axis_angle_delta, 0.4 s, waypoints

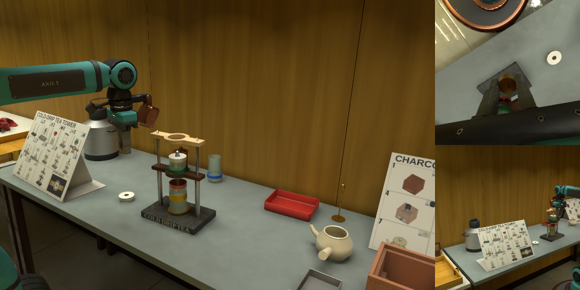R 361 -140 270, 1 0 -100, 49 87 0, 26. Base. Camera -437 -763 610, 88 35 -32, 37 -93 1

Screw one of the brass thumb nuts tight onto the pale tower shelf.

position: 9.1 -3.7 8.9; rotation: 0.01 0.02 1.00 19.0; gripper: 1.6
base: 0.0 0.0 0.0
